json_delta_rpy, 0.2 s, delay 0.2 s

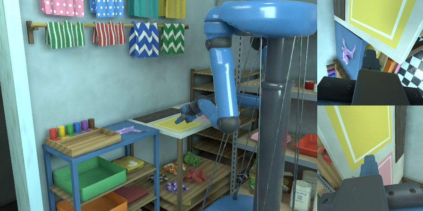R 401 -107 800, 76 0 -64, 64 0 76, 0. L 401 111 801, 76 0 -65, -65 0 -76, 0. Base. Camera -677 1419 1323, 66 -71 -24, -73 -68 -1

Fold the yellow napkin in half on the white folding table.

{"right": {"grip": 0.01}, "base": {"forward": -2.3, "left": -9.1, "turn_left": 0.0}}
